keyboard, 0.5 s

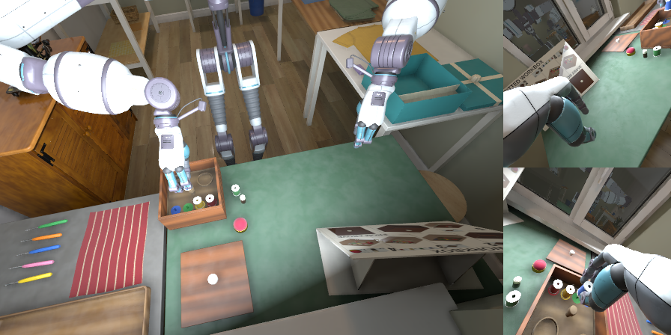R -243 580 356, -1 99 -15, 2 -15 -99, 18, tips 21 37 153, 34 74 155, 8 77 154. L 309 581 500, 0 100 0, 24 0 97, 21, tips 21 -29 154, 22 -87 155, 9 -55 93. Base. Camera 745, -6 83 56, 100 7 0

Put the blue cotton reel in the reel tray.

R> a53 f43 s38 x15 L> x1
